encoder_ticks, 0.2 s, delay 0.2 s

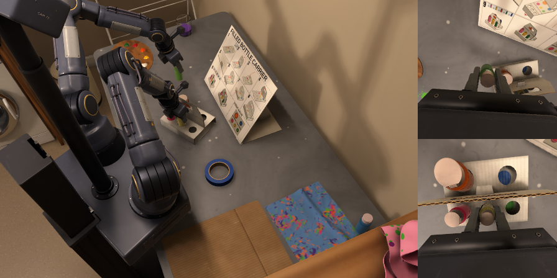R joints -68 78 -32 95 26 20 25, 405 130 77, 26 2 -97, 10 -99 0, 28. L joints 37 42 45 101 -67 49 31, 525 252 203, 25 -4 -97, -16 -99 0, 30. Torso joints 589. Base. Camera -164 -715 1250, 39 46 -80, 70 -71 -8
1272,2934,1686,3124,2347,2274,2328,28,2474,2531,2557,3202,1288,2604,2398,30,589,0,0,2048

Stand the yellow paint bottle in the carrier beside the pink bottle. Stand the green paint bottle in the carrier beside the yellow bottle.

1279,2950,1693,3117,2349,2262,2328,25,2474,2531,2557,3202,1288,2604,2398,27,589,0,0,2048
